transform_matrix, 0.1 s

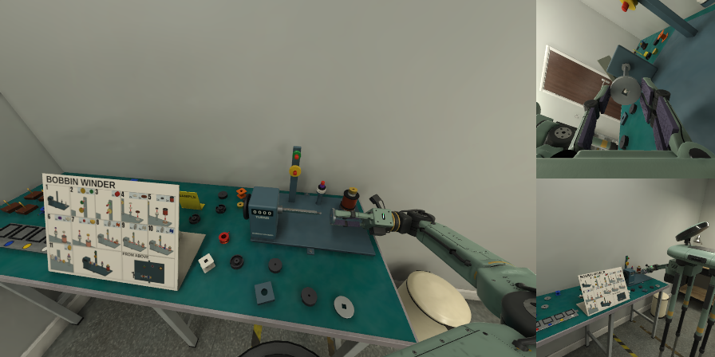R 672 -157 113, -1 100 0, 47 1 -88, 48. Base. Camera 243 12 553, 80 11 -58, 14 -99 0
matrix: 0.881 0.474 -0.012 0.672 0.008 0.009 1.000 -0.157 0.474 -0.881 0.004 0.113; gripper: 0.048
base: 0.000 0.000 0.000

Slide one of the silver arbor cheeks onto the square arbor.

matrix: 0.880 0.474 -0.009 0.676 0.009 0.001 1.000 -0.135 0.474 -0.880 -0.003 0.116; gripper: 0.040
